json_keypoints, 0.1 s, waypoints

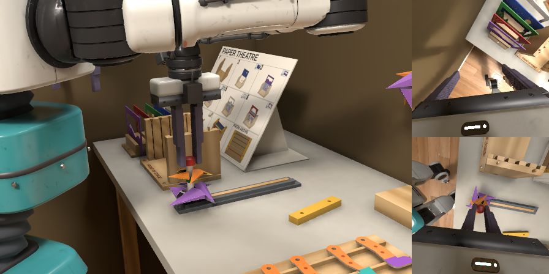R 327 -198 109, -1 0 -100, 77 -64 -1, 23. L 515 239 204, 0 0 -100, 0 -100 0, 128. Base. Camera -422 -598 416, 86 41 -30, 42 -91 -4
{"right": {"points": [327.1, -199.0, 228.9, 309.9, -184.8, 109.1, 343.1, -212.2, 108.8]}, "left": {"points": [514.6, 239.2, 323.8, 514.7, 165.1, 203.8, 514.4, 313.1, 203.7]}, "base": [0.0, 0.0, 0.000]}

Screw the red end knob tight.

{"right": {"points": [326.7, -198.3, 229.4, 315.8, -181.3, 109.5, 336.6, -215.0, 109.3]}}
